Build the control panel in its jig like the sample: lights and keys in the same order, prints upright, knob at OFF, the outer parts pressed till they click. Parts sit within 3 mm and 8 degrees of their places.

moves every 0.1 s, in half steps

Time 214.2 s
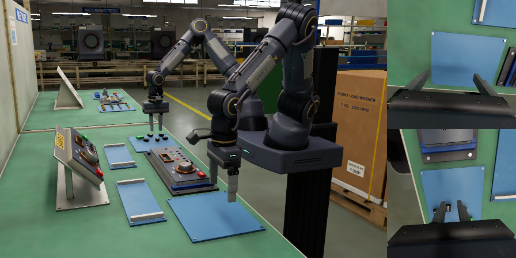C514 R457601648500600500406500467028e507491681 L517596470500600500468500595110e567487503

R464512615501466502500
R466522610501466502500
R473534588500472500500
R480538564500482500500
R488528535503490501500
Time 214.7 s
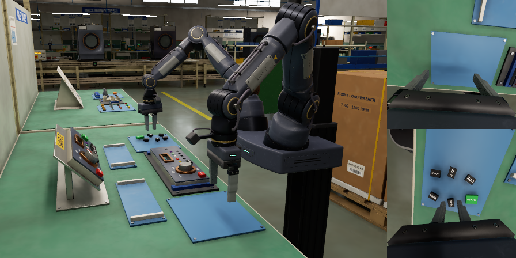C514 R448608677501600499419500441028e506499692 L517596470500600500468500595110e567487503

R496514512
R501504502501498502500
hold
hold
hold
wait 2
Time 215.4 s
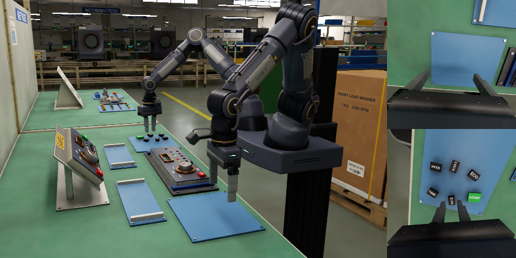C514 R447610679500600500421500439028e505500693 L517596470500600500468500595110e567487503

R501500497
hold
R502498499
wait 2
R504504499
R504512499e496512506
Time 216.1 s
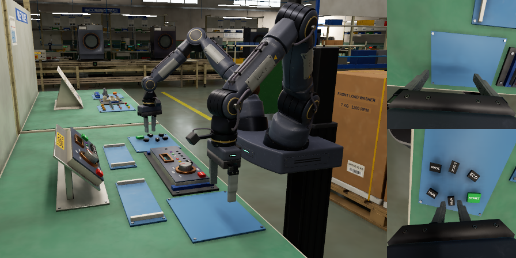C514 R447610678500600500421500439028e505500693 L517596470500600500468500595110e567487503

R504518499
R503520501
R502514499
R502508499
hold
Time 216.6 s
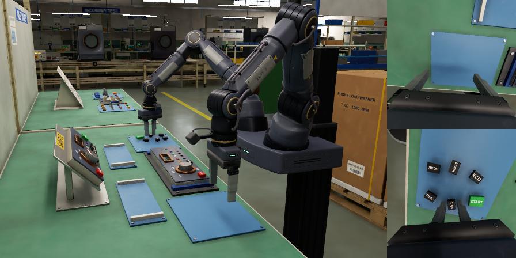C514 R447615678500600500421500439028e503503694 L517596470500600500468500595110e567488503

hold
R503498501500502500481
hold
R500498500500500500500
hold
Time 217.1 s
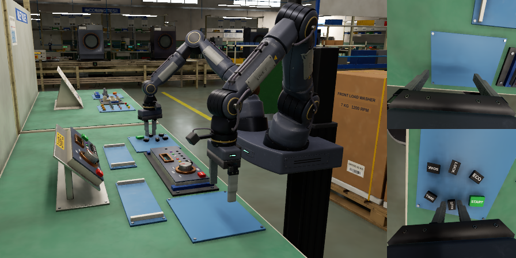C514 R447615678500600500420500440023e503503694 L517596470500600500468500595110e567488503

hold
hold
R503500501
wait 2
R505484496
R508468488
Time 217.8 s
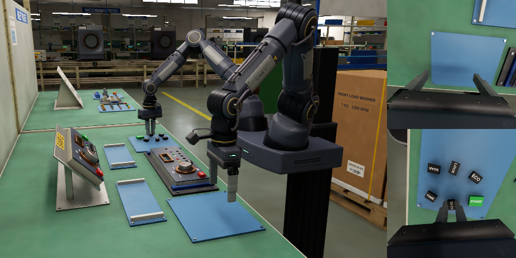C514 R447613677500600500420500440017e503502693 L517596470500600500468500595110e567488503

R520456458500504500500
R533456425500506500500
R543470401500508500500
R549486386500510500500
R553496380499510498500
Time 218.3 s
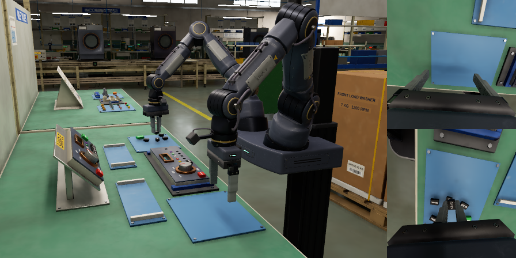C514 R457605653500600501416500445017e506493684 L517596470500600500468500595110e567488503

R552500382499510498500
R553500380498512501500
R552498382498512501500
R553498380500510500500
R552500381500510500500
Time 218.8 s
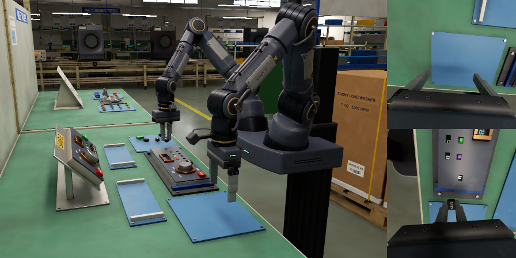C514 R471605621500600501411500454017e502490668 L517596470500600500468500595110e567488503

R552500382497510499500
R553498380497512499500e478508423
R552498382500512500500e481512419
R550500383500510500500e489512412
R551500385498510501500e496514409
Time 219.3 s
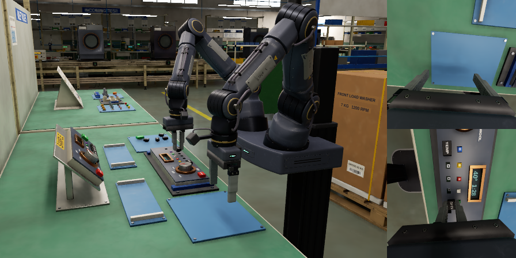C514 R485605588500600500407500463017e497492645 L517596470500600500468500595110e567488503

R548498393498510501500
R539500414500508500500
R529504437499506498500
R516504466
R507502486
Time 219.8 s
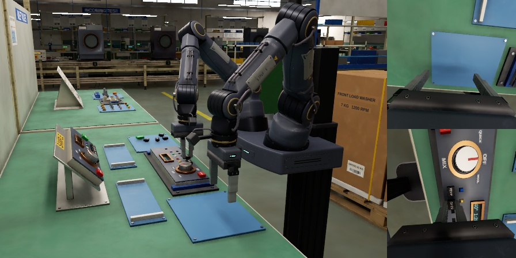C514 R493606569501600500405501468017e498496628 L517596469500600500468500595110e567488503

R502500499498500501500
hold
hold
R501498502
hold
hold
hold
R501500504
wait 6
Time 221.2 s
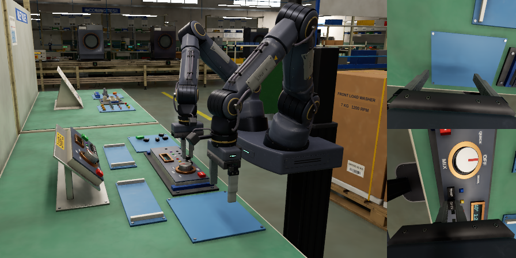C514 R493606569501600500405500468017e498496628 L517596470500600500468500595110e567488503

R499500503501500502500
R497504503
R500510504
R501516504
R501518502
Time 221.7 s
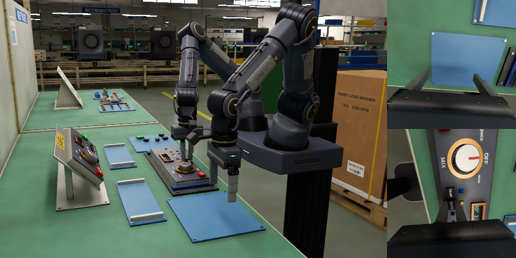C514 R493608570500600500405500468017e497496627 L517596470500600500468500595110e567488503

R501520502
R501522502
hold
R501510504
R501496504500500500500
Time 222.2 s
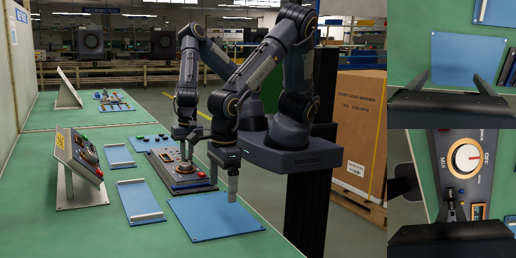C514 R493609570500600500405500468017e497497627 L517597470500600500468500595110e567488503

R501492504
hold
hold
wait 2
R500496500
R501500502501500502510
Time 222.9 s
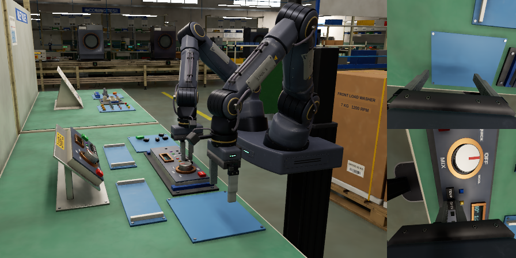C514 R493609570500600500405500468017e497497627 L517596469500600500468500595110e567487503

R501500502501500502506
hold
hold
hold
hold
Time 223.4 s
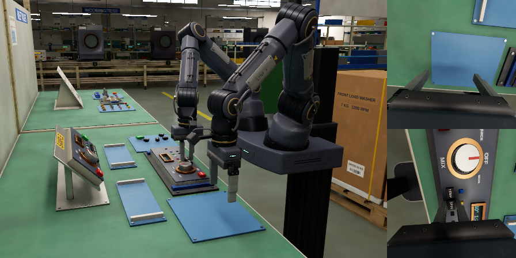C514 R493609570499600501405500468023e497496627 L517596470500600500468500595110e567488503

R501498502
R501488502
R501480504
R498480516500506500500
R492488535500516500505
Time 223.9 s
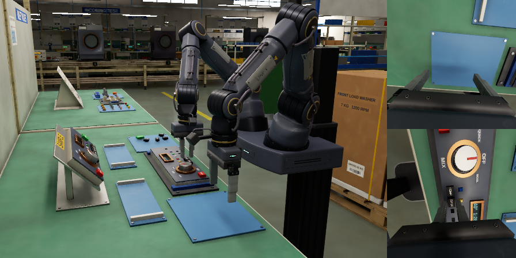C514 R492606571499600501405500470023e498495629 L517596470500600500468500595110e567488503

R481492572498532501500
R473498605498546501500
R467498627500556500500
R464500632499560498500
R464500631500560500500
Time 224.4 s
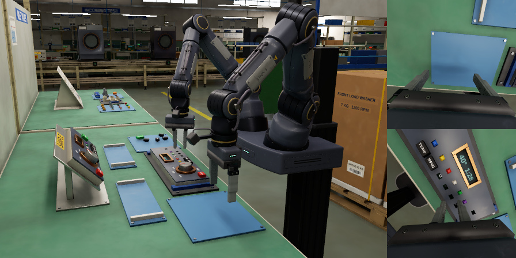C514 R484605598500600500401500513028e502487647 L517596470500600500468500595110e567488503

R465500630500560500500
R465498634500560500500
R465498634500560500500
R464498632500560500500
R465500628500558500500
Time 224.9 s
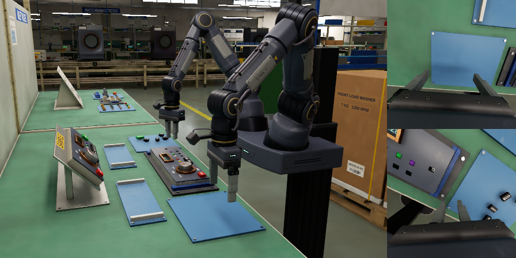C514 R475605634500600499424500565028e510483665 L517596470500600500468500595110e567488503

R464500631502558499500
R466504621502554499500
R473514601500546500500
R481522576500534500500
R489520543501518502500
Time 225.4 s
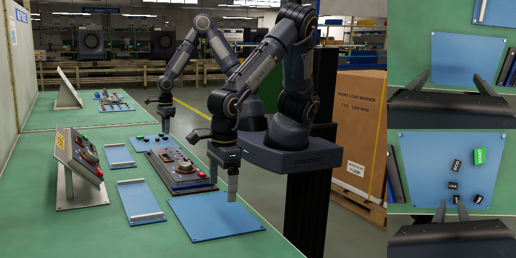C514 R466608663500600499461501592028e510486675 L517596470500600500468500595110e567488503

R496512517501508502500
hold
R501500502
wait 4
R502500499
R501500497
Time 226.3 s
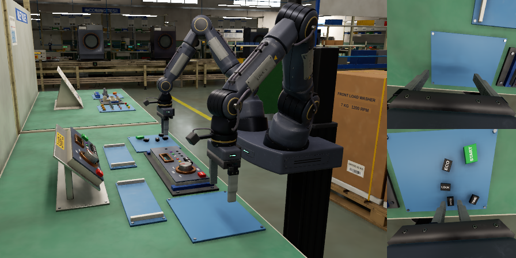C514 R466610666500600500464500593028e509486676 L517596470500600500468500595110e567488503

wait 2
R503498501
hold
R503502501
R504508500
R504514500502500499500
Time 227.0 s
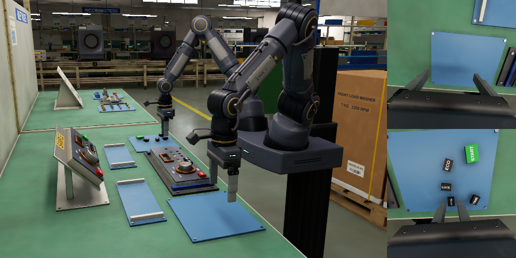C514 R466611665500600500464500593028e509487676 L517596470500600500468500595110e567488503

R504520499
R502518499
R503512501
R501506502
hold
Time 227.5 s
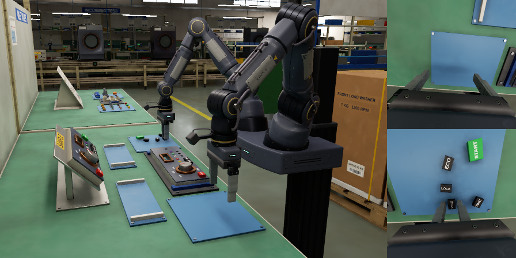C514 R466615665500600501464500593028e506489675 L517596470500600500468500595110e567488503

hold
R503498501500500500481
hold
hold
hold
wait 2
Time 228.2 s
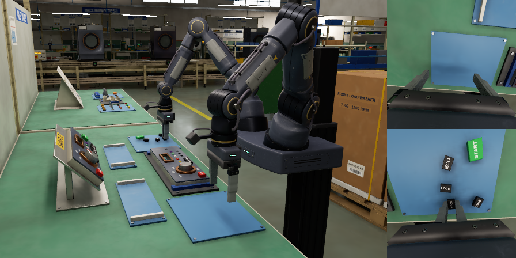C514 R466615665500600501464499593017e506489675 L517596470500600500468500595110e567488503

hold
hold
R503484497500498500500
R505468485500494500500
R514458454500478500500e525478497
R525458421499460498500e523478489
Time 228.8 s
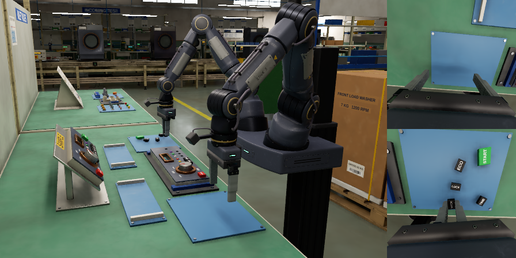C514 R468608658500600501453499588017e510486674 L517596470500600500468500595110e567487503

R530472396499446498500
R536488378498438501500
R538498373498436501500
R538500373500436500500
R536500374500438500500
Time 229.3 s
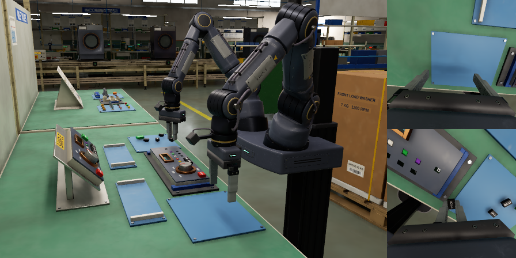C514 R477606625500600501412500548017e508484663 L517596470500600500468500595110e567488503

R537498376497438499500
R537498376497438499500
R536500374498436501500
R537500376500438500500
R535498383500440500500
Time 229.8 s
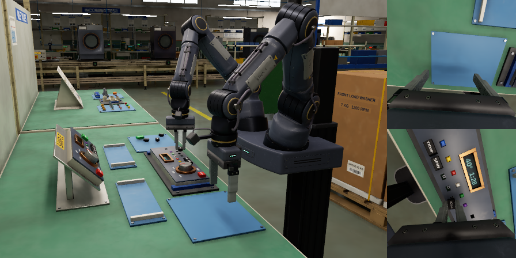C514 R487606590500600501400500491017e500489644 L517596470500600500468500595110e567488503

R528500407498452501500
R520502432498466501500
R511502463498482501500
R505500485500492500500
R501500497
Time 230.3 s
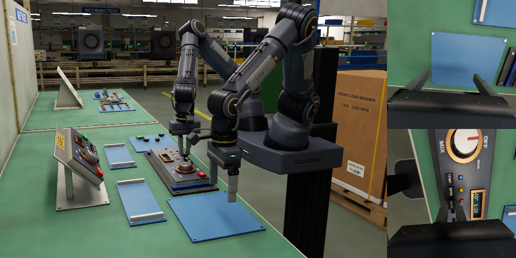C514 R491606577500600501405500468017e498493633 L517596470500600500468500595110e567488503

hold
R501500504498500501500
R501498504
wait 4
R501498504
hold
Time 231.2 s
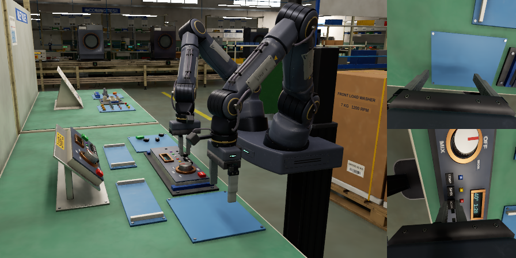C514 R491606577500600500405500468017e498493634 L517596470500600500468500595110e567488503

hold
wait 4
R499502503
R497506503502498499500
R499512503
R501516502
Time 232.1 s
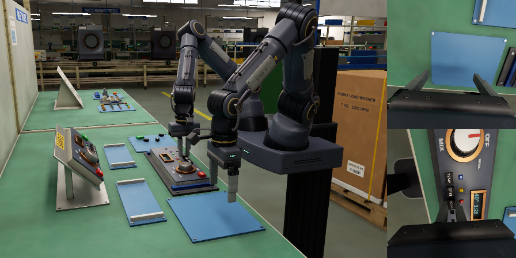C514 R490608577500600501405501467017e497494633 L517596470500600500468500595110e567488503

R501518502
R501518502
R501524504
R501524502
R501510504
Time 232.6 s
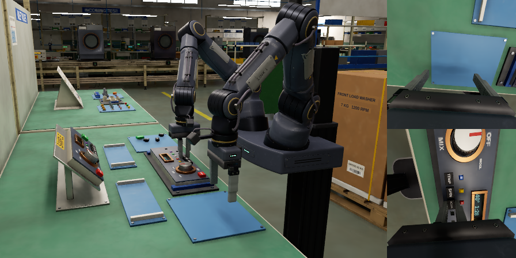C514 R490609577500600501405500467017e497495632 L517596470500600500468500595110e567488503

R501498504
R501494504
R501492502
hold
hold
hold
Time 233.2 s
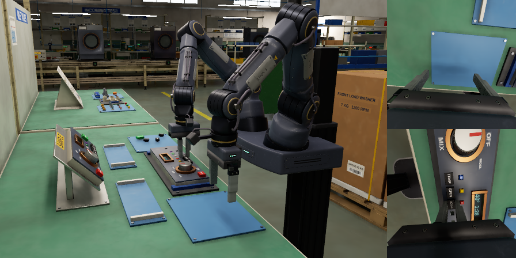C514 R490609577501600501405501468017e497495633 L517596470500600500468500595110e567488503

R501498502
R501502502498500501510
R501502502498500501506
hold
hold
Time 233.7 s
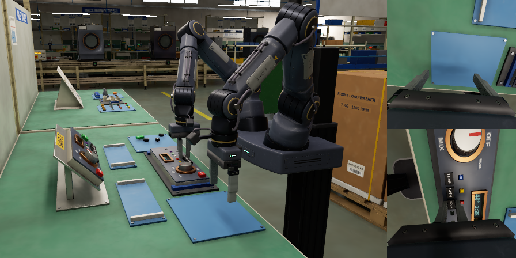C514 R490609577500600500405500467025e497495633 L517596470500600500468500595110e567487503

hold
hold
R501496504
R501488504
R501480504500502500500
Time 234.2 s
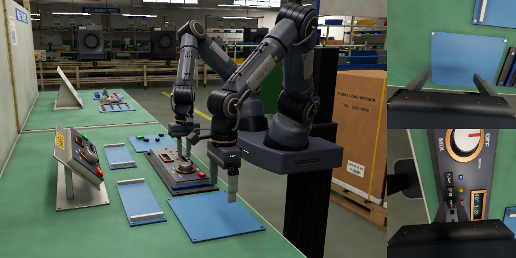C514 R490608578500600500405500468023e497494633 L517596470500600500468500595110e567488503

R499480513500506500500
R494486528500514500505
R482494563500534500500
R474498596500552500500
R468498616500562500500
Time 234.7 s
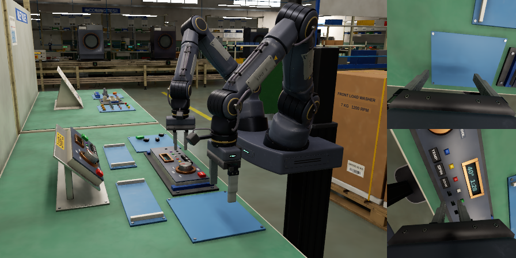C514 R485605593500600500400500497028e500489642 L517596470500600500468500595110e567488503

R466498625500568500500e519478576
R465500628500570500500
R464500626501568502500
R466498625501566502500
R465498624500566500500
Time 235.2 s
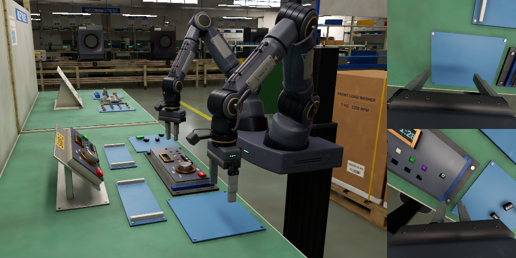C514 R476605627500600500419500558028e507484661 L517596470500600500468500595110e567488503

R464500626500568500500
R464500626500568500500
R465498624500568500500
R465498624500568500500
R464502622501566502500
